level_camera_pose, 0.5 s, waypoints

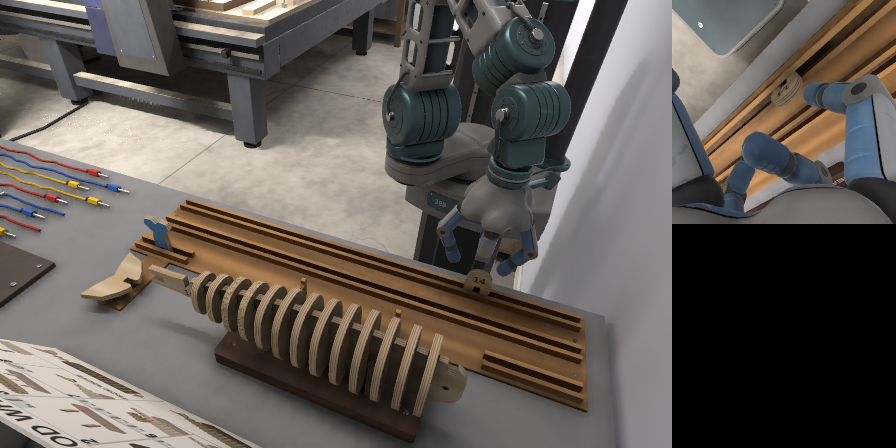R 251 490 522, -1 100 0, -35 0 -94, 84, tips 0 -126 136, 39 0 158, 0 -23 98, -39 0 158. Base. Camera 578, 2 63 78, 100 -3 0
R563622380499600500465500406084t500500500i500500500m500500500r500500500 B500500500

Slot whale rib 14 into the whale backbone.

R566625381500600500461500408083m500500501r499500501
